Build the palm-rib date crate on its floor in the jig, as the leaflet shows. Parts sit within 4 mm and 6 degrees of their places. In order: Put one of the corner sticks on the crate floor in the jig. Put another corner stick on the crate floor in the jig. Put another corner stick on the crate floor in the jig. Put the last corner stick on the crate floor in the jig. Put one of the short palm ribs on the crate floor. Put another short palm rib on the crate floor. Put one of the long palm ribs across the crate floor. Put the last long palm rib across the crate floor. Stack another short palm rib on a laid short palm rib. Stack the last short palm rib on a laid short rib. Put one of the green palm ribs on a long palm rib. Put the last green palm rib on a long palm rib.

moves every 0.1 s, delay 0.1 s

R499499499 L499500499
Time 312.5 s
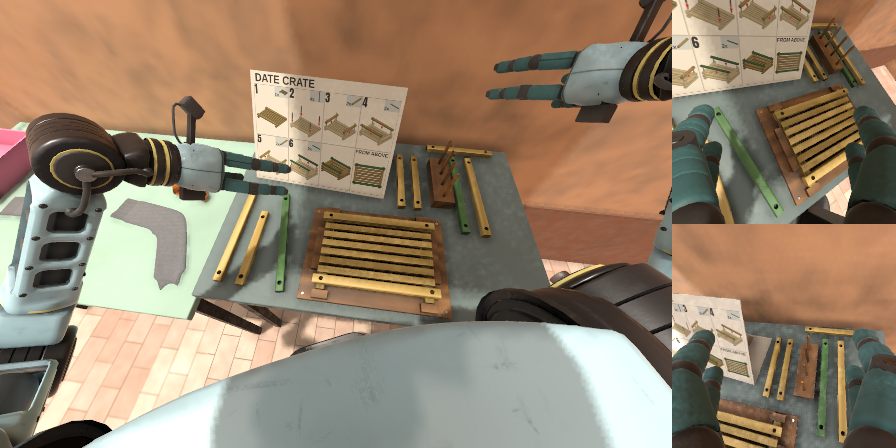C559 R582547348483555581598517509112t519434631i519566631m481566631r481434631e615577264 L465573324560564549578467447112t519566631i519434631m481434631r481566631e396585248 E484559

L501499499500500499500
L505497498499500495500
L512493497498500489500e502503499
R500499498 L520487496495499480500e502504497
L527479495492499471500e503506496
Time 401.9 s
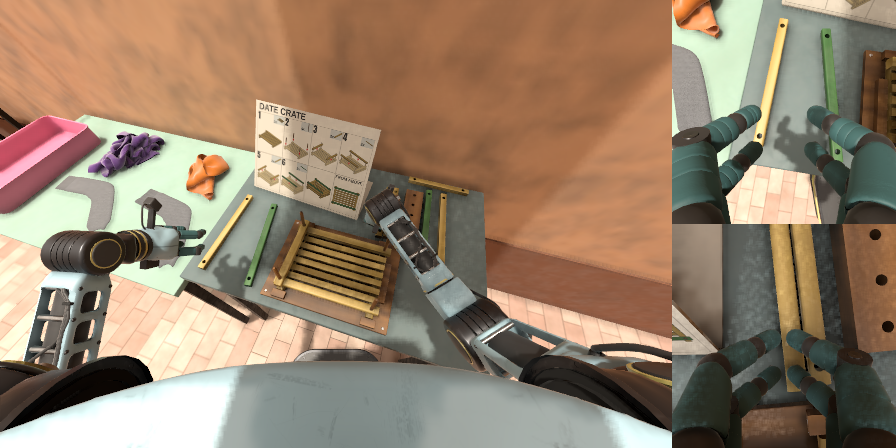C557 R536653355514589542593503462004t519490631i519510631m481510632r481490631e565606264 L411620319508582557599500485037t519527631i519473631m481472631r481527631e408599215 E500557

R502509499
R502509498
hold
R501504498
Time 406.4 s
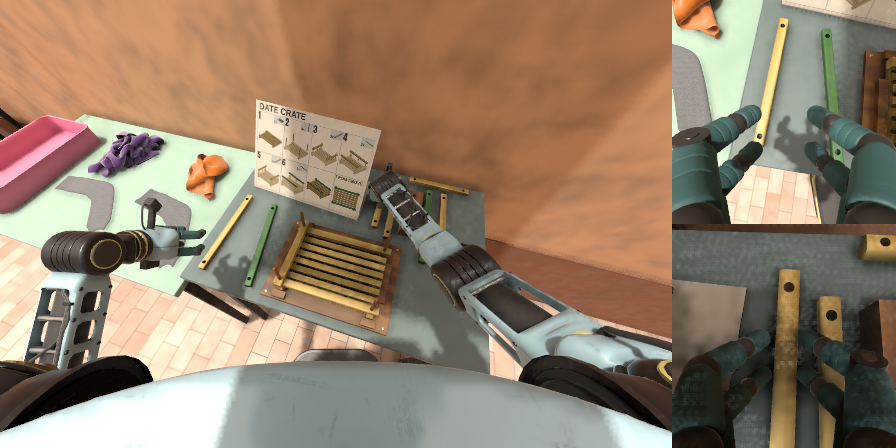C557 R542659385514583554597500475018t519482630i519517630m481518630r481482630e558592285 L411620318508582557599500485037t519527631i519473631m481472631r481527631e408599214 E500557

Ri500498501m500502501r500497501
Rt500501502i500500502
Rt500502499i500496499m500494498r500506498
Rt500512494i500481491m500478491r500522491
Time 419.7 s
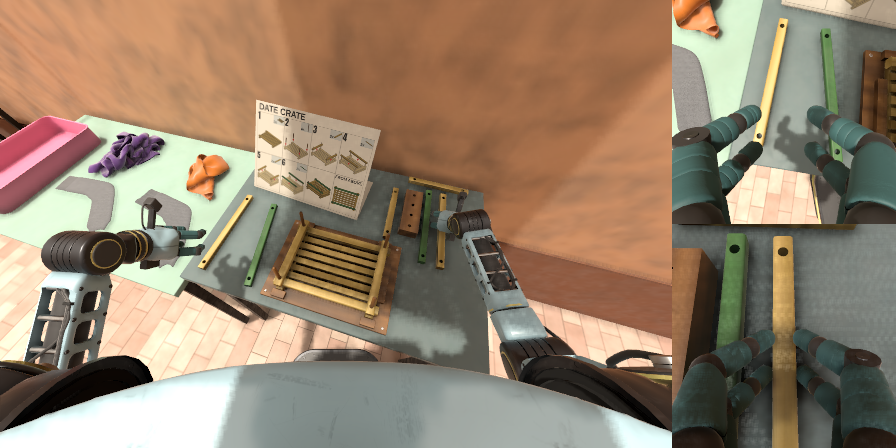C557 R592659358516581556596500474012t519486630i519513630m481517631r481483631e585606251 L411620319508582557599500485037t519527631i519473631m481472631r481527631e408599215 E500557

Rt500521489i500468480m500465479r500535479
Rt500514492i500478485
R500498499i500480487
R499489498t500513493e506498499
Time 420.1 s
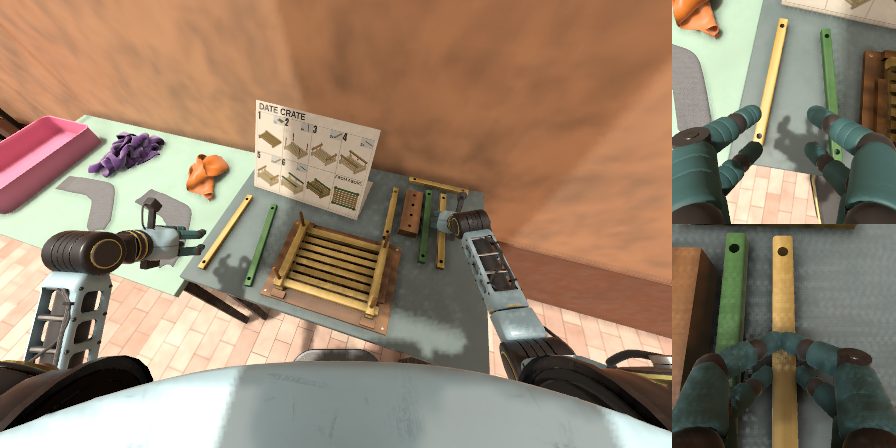C557 R592659358516581556596500474000t519493627i519503626m481516630r481484630e585606251 L411620319508582557599500485037t519527631i519473631m481472631r481527631e408599215 E500557

R499480497
R499474496
R499475496
R500482497
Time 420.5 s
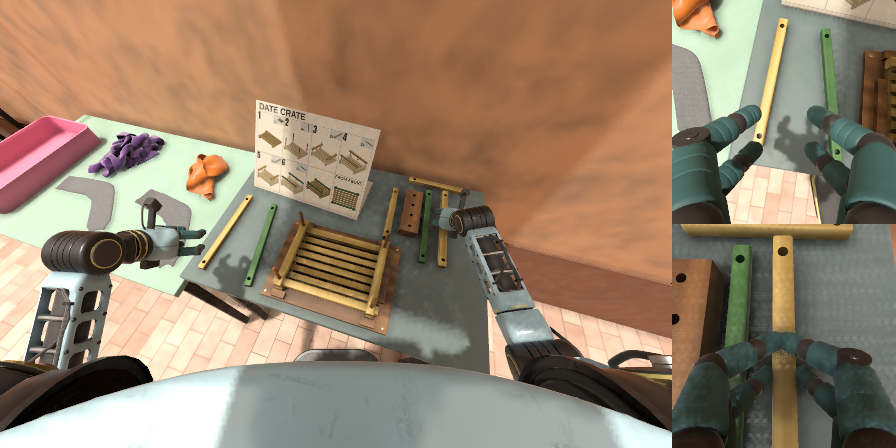C557 R591653357516581556596500474000t519493627i519503626m481516630r481484630e587606249 L411620319508582557599500485037t519527631i519473631m481472631r481527631e408599215 E500557

R500490498
hold
hold
hold
hold
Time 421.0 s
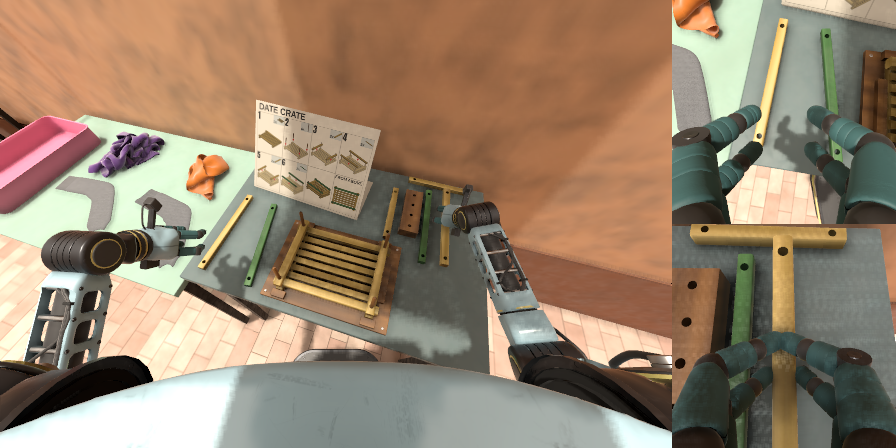C557 R591650356516581556596500474000t519493627i519503626m481516630r481484630e588605249 L411620319508582557599500485037t519527631i519473631m481472631r481527631e408599215 E500557

hold
R491491496500495500500
R482483492500489500500
R472473487500483500500
R466468483500479500500
R461464481500476500500
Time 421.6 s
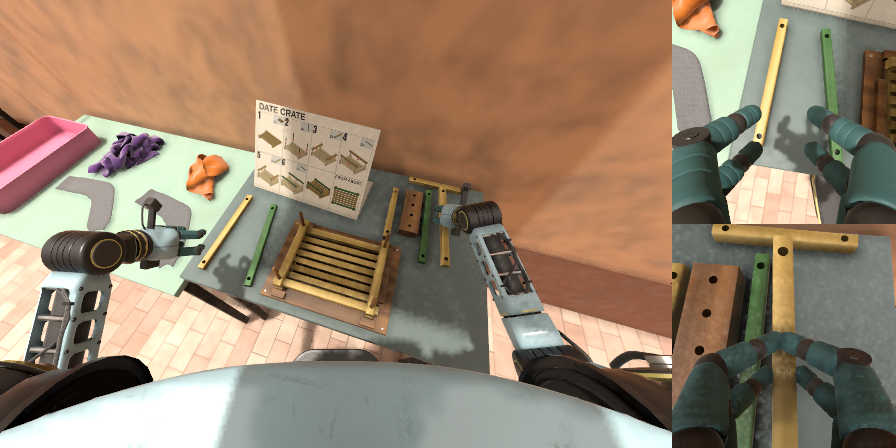C557 R585645354509581558599500485000t519493627i519503626m481516630r481484630e590605246 L411620319508582557599500485037t519527631i519473631m481472631r481527631e408599215 E500557

R459463481500475501500e519491492
R459462481500474501500
R459462481499474501500
R459462481499474500500
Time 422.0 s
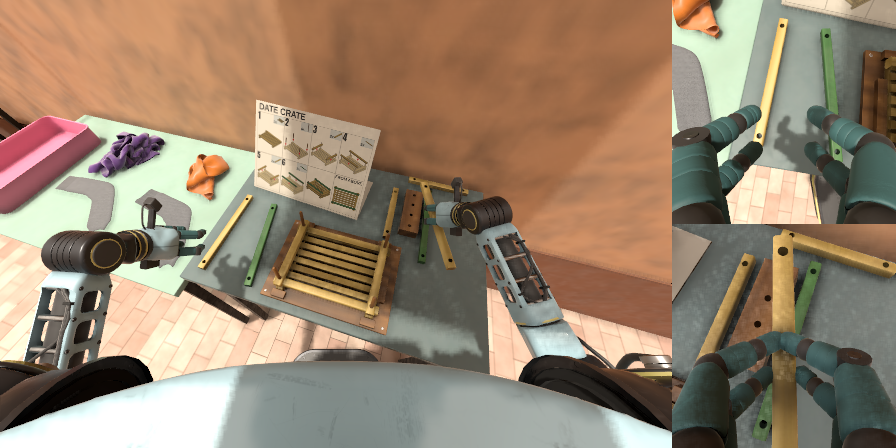C557 R572633348493581558599499512000t519493627i519503626m481516630r481484630e596602243 L411620319508582557599500485037t519527631i519473631m481472631r481527631e408599215 E500557

R459463481500474500500
R457466481500474501500
R455470482500474501500
R453475483499475501500
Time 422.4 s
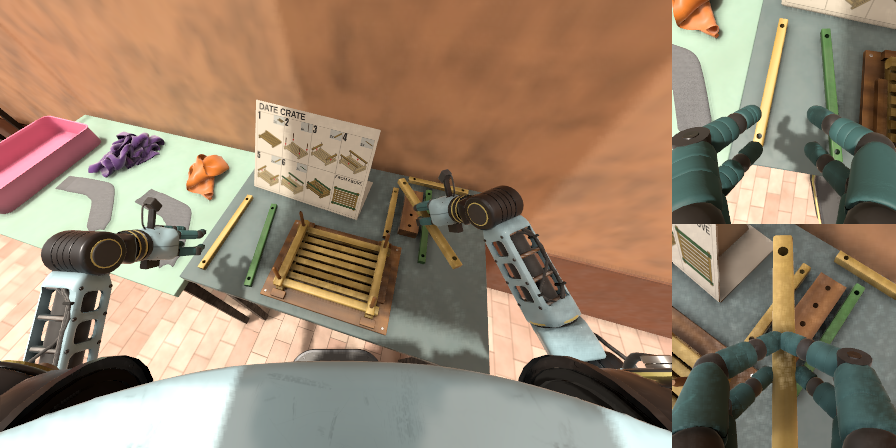C557 R558621342478581554592499539000t519493627i519503626m481516630r481484630e599600246 L411620319508582557599500485037t519527631i519473631m481472631r481527631e408599215 E500557

R451481485500475501500
R448488487500475501500
R445493488500474501500
R444498491500474500500
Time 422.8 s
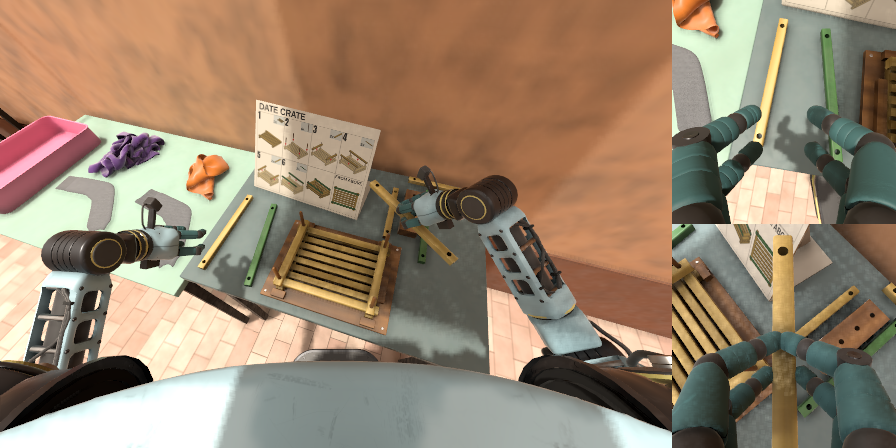C557 R542616337464581546578500563000t519493627i519503626m481516630r481484630e597600252 L411620319508582557599500485037t519527631i519473631m481472631r481527631e408599215 E500557

R443502495500474500500
R443505500500474501500
R443507503500474501500
R445509507500475501500
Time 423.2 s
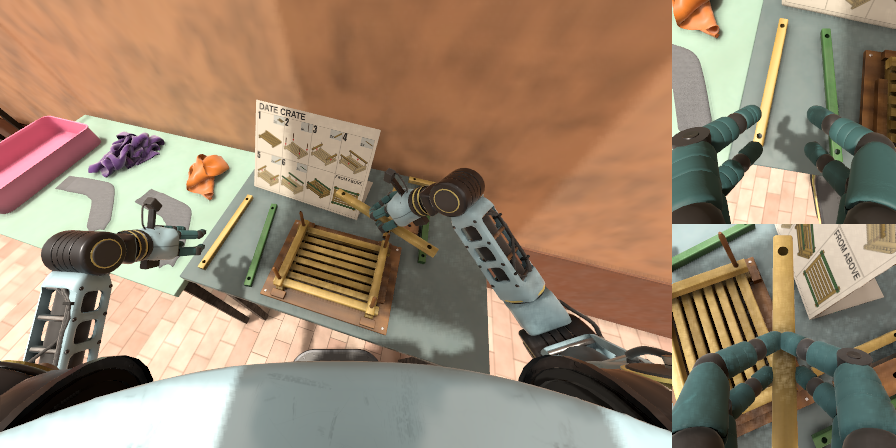C557 R524617336452581533557500582000t519493627i519503626m481516630r481484630e590601261 L411620319508582557599500485037t519527631i519473631m481472631r481527631e408599215 E500557

R447511509500476501500
R454510510500479501500
R463508508500483501500
R477505504501489500500
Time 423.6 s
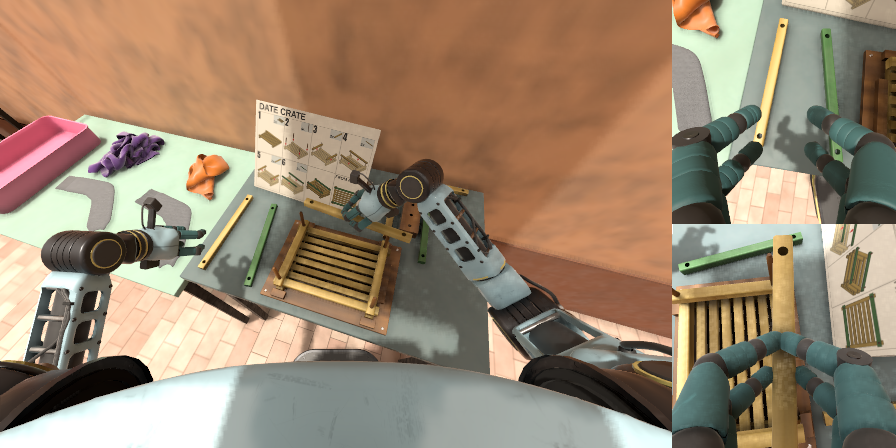C557 R507621339445581520534500594000t519493627i519503626m481516630r481484630e581600271 L411620319508582557599500485037t519527631i519473631m481472631r481527631e408599215 E500557

hold
hold
hold
hold
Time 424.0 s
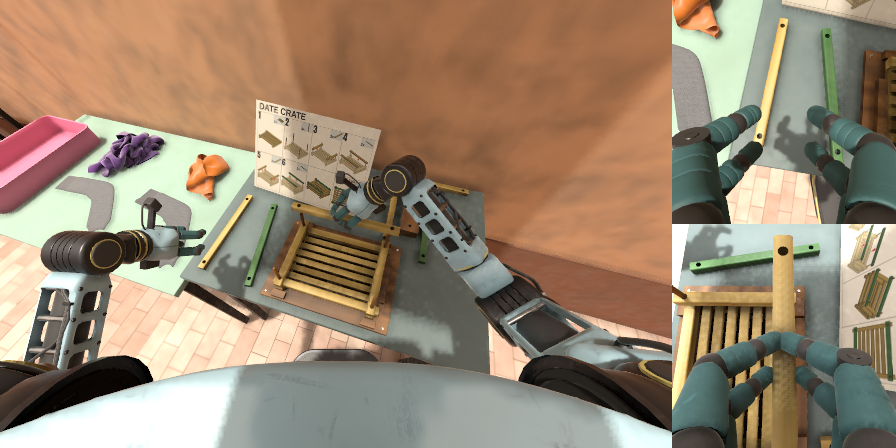C557 R503621339444581516527500596000t519493627i519503626m481516630r481484630e579599273 L411620318508582557599500485037t519527631i519473631m481472631r481527631e408599215 E500557

hold
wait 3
R501503500
R501507500
R501511500
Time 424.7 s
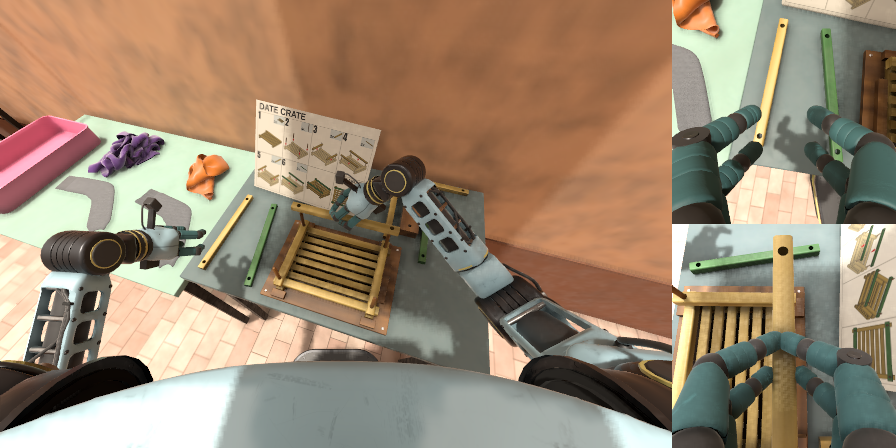C557 R503622340444581516527500596000t519493627i519503626m481516630r481484630e579599272 L411620319508582557599500485037t519527631i519473631m481472631r481527631e408599215 E500557

R500513499
R500514499
R501515499
R501519498500501500500
